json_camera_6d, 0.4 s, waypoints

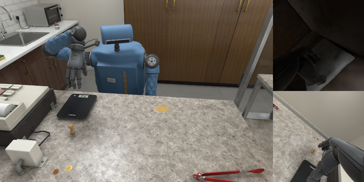R -272 -56 859, 0 83 56, -11 56 -82, 96, tips 17 -13 122, 29 106 124, 6 107 125, -18 107 121. L -180 424 1205, 0 83 56, 24 -54 80, 51, tips 17 -13 124, 27 -81 125, 6 -81 124, -13 -40 66. Camera 1552, 0 -83 -56
{"right": {"position": [-0.272, -0.056, 0.859], "rotation": [0.994, 0.058, -0.089, -0.107, 0.557, -0.824], "gripper": 0.096, "thumb": [0.017, -0.013, 0.122], "index": [0.029, 0.106, 0.124], "middle": [0.006, 0.107, 0.125], "ring": [-0.018, 0.107, 0.121]}, "left": {"position": [-0.180, 0.424, 1.205], "rotation": [-0.970, -0.134, 0.203, 0.243, -0.543, 0.804], "gripper": 0.051, "thumb": [0.017, -0.013, 0.124], "index": [0.027, -0.081, 0.125], "middle": [0.006, -0.081, 0.124], "ring": [-0.013, -0.040, 0.066]}}

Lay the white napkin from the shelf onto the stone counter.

{"right": {"position": [-0.272, -0.056, 0.860], "rotation": [0.994, 0.058, -0.090, -0.107, 0.556, -0.824], "gripper": 0.096, "thumb": [0.017, -0.013, 0.122], "index": [0.029, 0.106, 0.124], "middle": [0.006, 0.107, 0.125], "ring": [-0.018, 0.107, 0.121]}, "left": {"position": [-0.180, 0.434, 1.211], "rotation": [-0.970, -0.135, 0.203, 0.244, -0.543, 0.804], "gripper": 0.051, "thumb": [0.017, -0.013, 0.124], "index": [0.026, -0.081, 0.125], "middle": [0.006, -0.081, 0.124], "ring": [-0.013, -0.040, 0.066]}}
